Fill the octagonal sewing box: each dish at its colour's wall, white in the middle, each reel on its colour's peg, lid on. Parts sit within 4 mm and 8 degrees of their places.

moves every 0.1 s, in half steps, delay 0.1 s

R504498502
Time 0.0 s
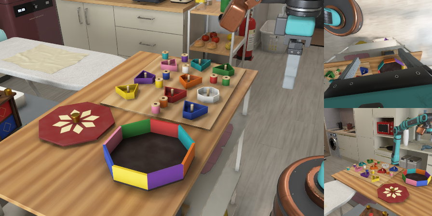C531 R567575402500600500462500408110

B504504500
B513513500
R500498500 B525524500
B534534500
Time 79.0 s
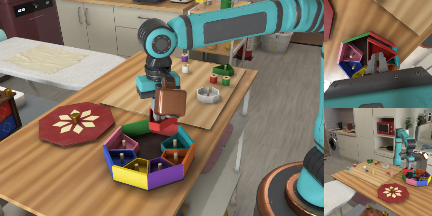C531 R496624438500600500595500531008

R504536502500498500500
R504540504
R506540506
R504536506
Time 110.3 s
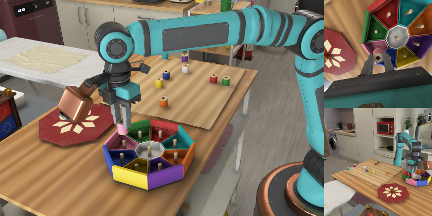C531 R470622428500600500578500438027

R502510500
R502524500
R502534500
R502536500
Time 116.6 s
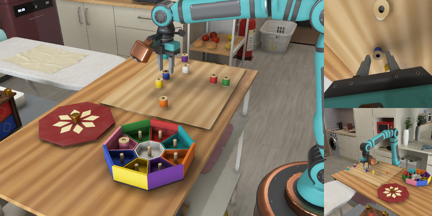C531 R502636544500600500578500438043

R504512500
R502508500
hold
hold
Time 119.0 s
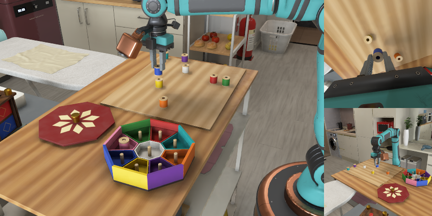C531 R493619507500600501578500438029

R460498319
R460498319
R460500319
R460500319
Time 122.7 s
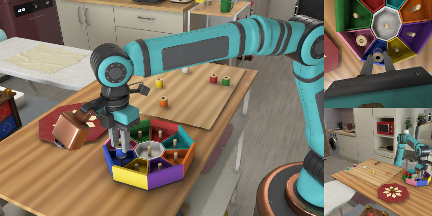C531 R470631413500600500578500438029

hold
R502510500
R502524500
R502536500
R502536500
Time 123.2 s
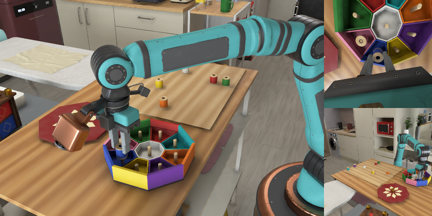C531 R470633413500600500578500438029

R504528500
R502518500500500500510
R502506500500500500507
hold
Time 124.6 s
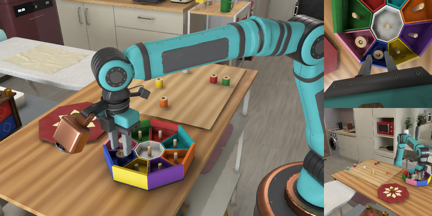C531 R471631414500600500578500438037

R526456618
R534470653
R539482669
R540492677
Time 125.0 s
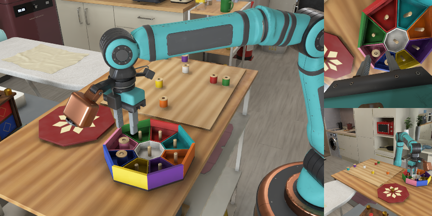C531 R475626438500600500578499438043

R542496679
R542498681
R542496681
R542496681
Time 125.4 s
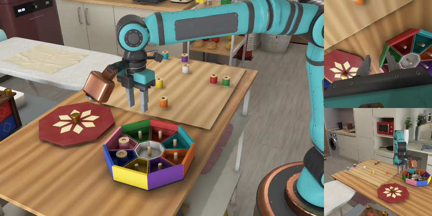C531 R481625462500600499578499438043

R542496681
R542498683
R542498683
R540498683
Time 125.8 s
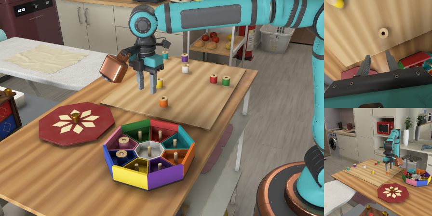C531 R488625493500600499578499438043

R540500681
R539510671
R536524655
R526538616
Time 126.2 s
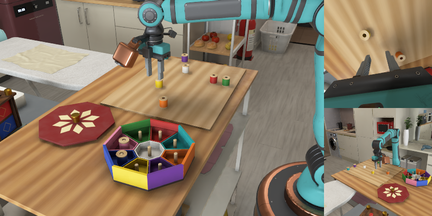C531 R493627516500600499578499438043

R519550575
R509548539
R505538516
R504524506
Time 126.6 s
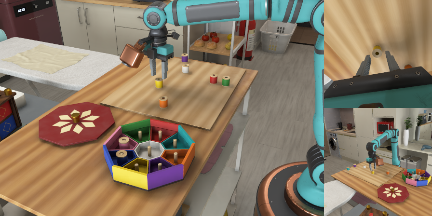C531 R495635526500600500578500438043

hold
hold
hold
hold
hold
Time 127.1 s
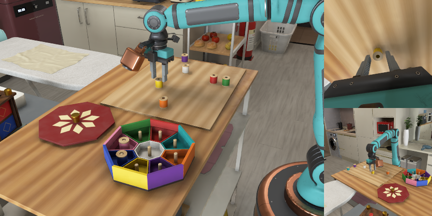C531 R495636526500600500578500438043

hold
R500498498
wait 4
R504504500
R504510500
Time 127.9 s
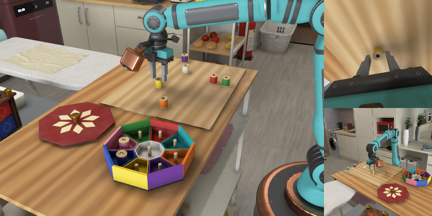C531 R495636526500600500578500438043

R504512500
R502510500
hold
hold
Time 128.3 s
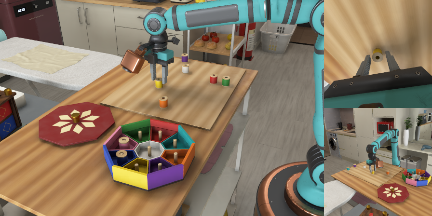C531 R495638526500600500578500438043

hold
R502498500500500500460
R502498500500500500460
R502498500500500500463
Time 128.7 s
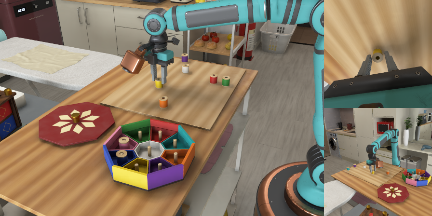C531 R495638526500600500578500438028

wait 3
R502484500
R502468500
R502448500
R502434496
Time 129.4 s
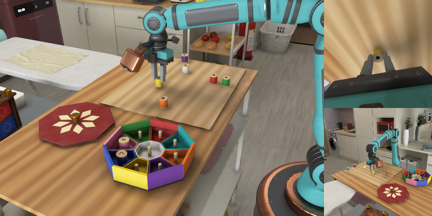C531 R495634526500600500578500438028

R499420478
R497416452
R492426405
R489444365
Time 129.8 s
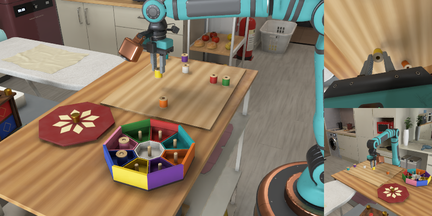C531 R494623520500600500578500438028

R485466333
R482482318
R483492312
R483496310498500502500
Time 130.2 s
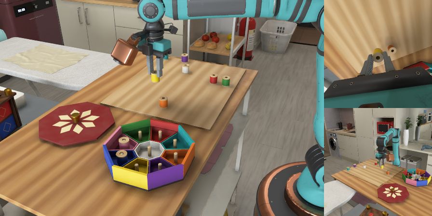C531 R491619490501600501578500438028

R483498310
R483498310
R483498310
R483498310
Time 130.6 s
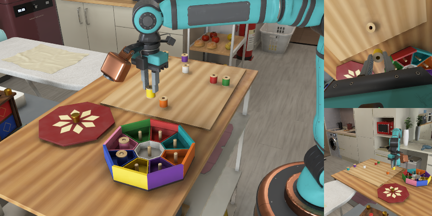C531 R488619465500600501578500438028

R483498310
R483498310
R483498310
R483500310
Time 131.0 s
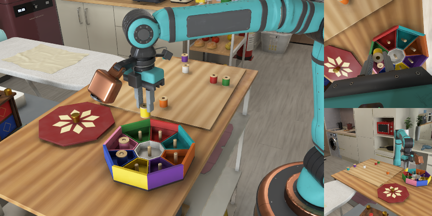C531 R484619432500600501578500438028

R482502318
R483506330
R487514365
R493520399
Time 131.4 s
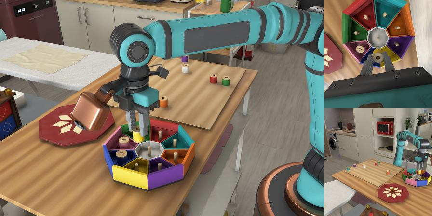C531 R481621407500600501578500438028

R498516442
hold
R501502490
hold
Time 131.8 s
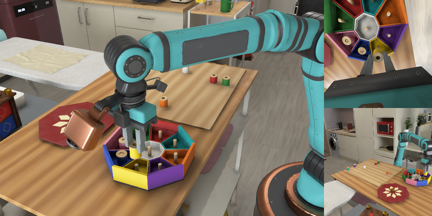C531 R481622402500600500578500438028

R502498500
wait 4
R504496502
hold
hold
R502510504
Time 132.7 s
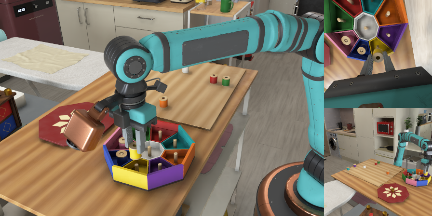C531 R481623402500600500578500438028

R502522504
R502534502
R504536502
R504530500
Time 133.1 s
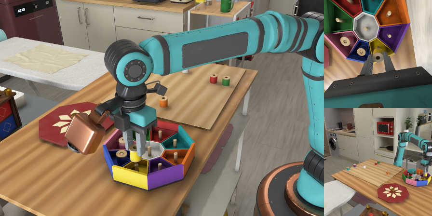C531 R481627402500600500578500438028

R504524502
R502512500
hold
hold
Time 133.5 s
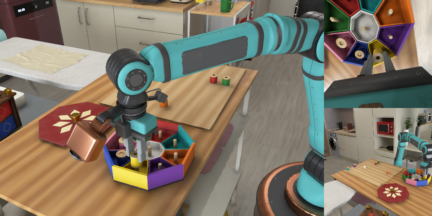C531 R481630402500600500578500438028

hold
hold
R502512502
R502526500
R502536500
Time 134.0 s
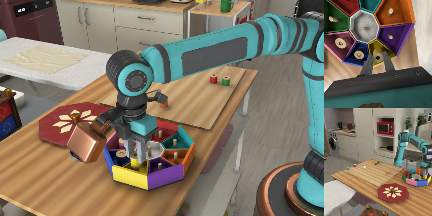C531 R481632402500600500578500438028

R502536500
R502528500
R504518502500500500510
R502506502500500500508
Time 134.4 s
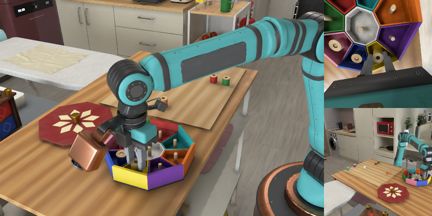C531 R481637402500600500578500438028

hold
hold
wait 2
R504490500
R504480500
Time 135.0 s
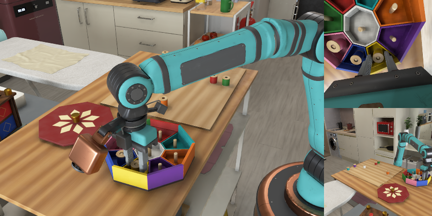C531 R481638402500600500578500438036

R504468500
R504458504
R505450518
R511444541500500500507
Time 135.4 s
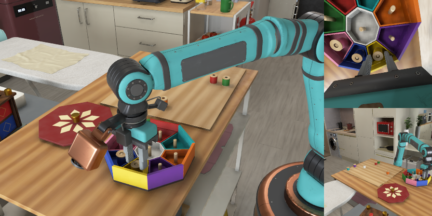C531 R481633403500600500578500438036

R521448582
R530456620
R538472655
R542484673
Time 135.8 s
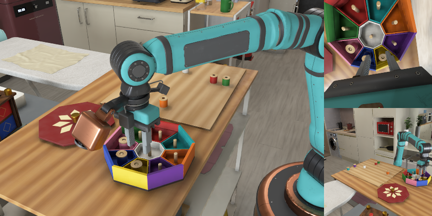C531 R484626415500600500578500438043

R544492681
R544496683
R544496683
R544498683
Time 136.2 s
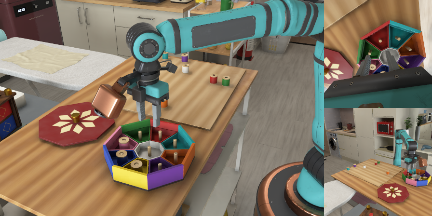C531 R490625442500600499578499438043

R544496683
R546498685
R546498685
R546498685
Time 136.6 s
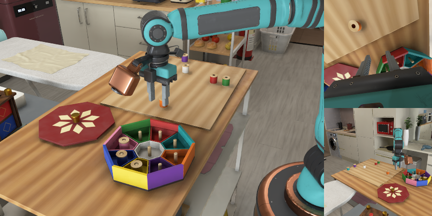C531 R497625470500600499578499438043

R544498685
R544498685
R544496685
R543498687
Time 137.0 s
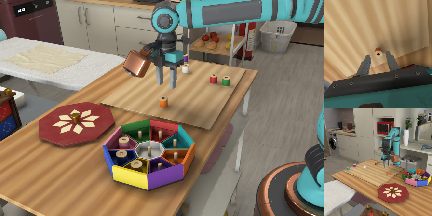C531 R503625498500600499578500438043

R545498687
R545498687
R546498685
R544498685
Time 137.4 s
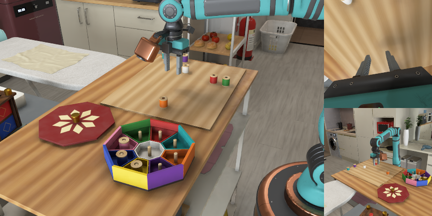C531 R510625526500600499578500438043

R544498685
R544498685
R544498685
R544500685
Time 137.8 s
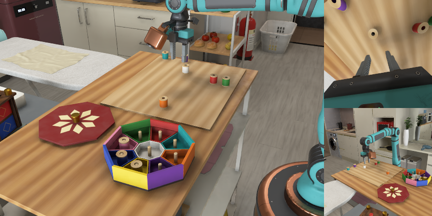C531 R516625555500600499578500438043

R540510677
R537524661
R528540622
R519550579
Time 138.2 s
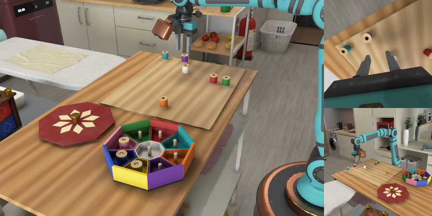C531 R523627581500600499578500438043

R509548541
R505540516
R502524504
hold
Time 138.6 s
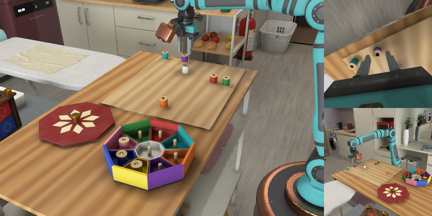C531 R524635589500600500578500438043

hold
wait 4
R500498496
hold
hold
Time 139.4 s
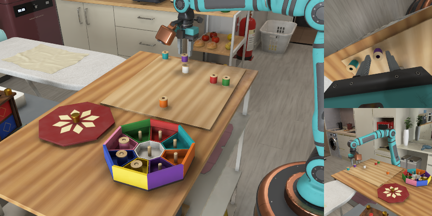C531 R524636589500600500578500438043

R500498496
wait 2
R500504498
R500510498
R500512498
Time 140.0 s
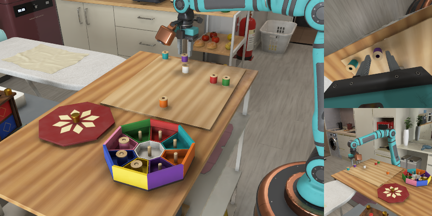C531 R524636588500600500578500438043

R500510498
hold
hold
hold
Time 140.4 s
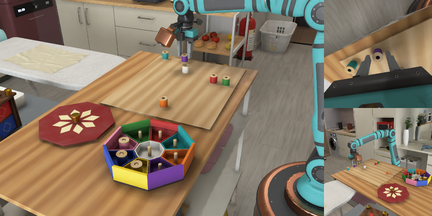C531 R524638588500600500578500438043

R502498498500500500460
R502498498500500500460
R502498498500500500467
hold
